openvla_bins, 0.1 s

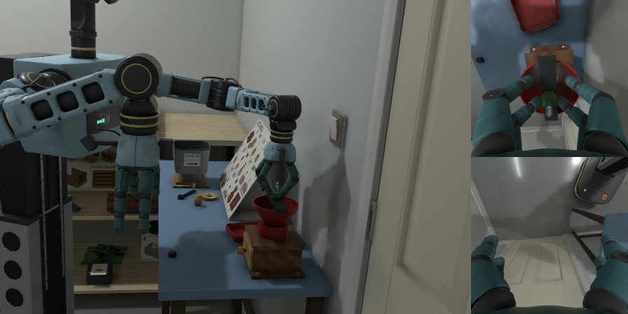R -160 88 843, -6 96 27, -4 -27 96, 112, tips 19 -79 123, 19 79 123, -19 79 123, -19 -79 123. L 109 85 1371, -7 95 29, 100 5 7, 45, tips 19 30 131, 19 -31 131, -19 -19 131, -19 19 130. Base. Camera 653, 6 -96 -27

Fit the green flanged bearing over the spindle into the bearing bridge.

128 128 128 128 128 128 255 128 128 128 128 128 128 128 128 128 128 128 128 127 130 129 128 128 128 102 128 128 128 128 128 128 128 128 128 128 128 128 128 128 128
